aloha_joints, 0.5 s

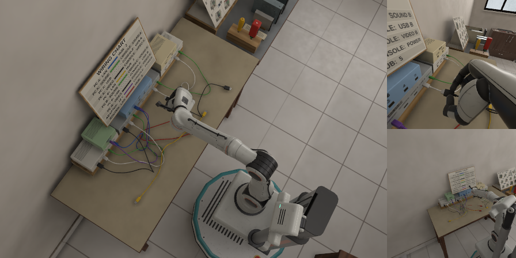R joints 5 5 108 -65 55 106, 663 -172 119, 46 0 -89, 4 -100 2, 5, tips 25 47 154, 26 82 157, 10 64 89, -15 61 79, -32 60 72. Torso joints 375. Base. Camera 233 501 1973, 13 -31 -94, -85 -52 6
[0.089, 0.083, 1.891, -1.130, 0.954, 1.857, 0.04, 0.025, 0.047, 0.154, 0.026, 0.082, 0.157, 0.010, 0.064, 0.089, -0.015, 0.061, 0.079, -0.032, 0.060, 0.072, 0.375, 0.000, 0.000, 0.000]

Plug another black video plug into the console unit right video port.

[0.005, 0.323, 1.740, -1.256, 1.098, 2.053, 0.00, 0.027, 0.062, 0.148, 0.029, 0.067, 0.149, 0.009, 0.064, 0.089, -0.015, 0.062, 0.079, -0.031, 0.060, 0.072, 0.375, 0.000, 0.000, 0.000]
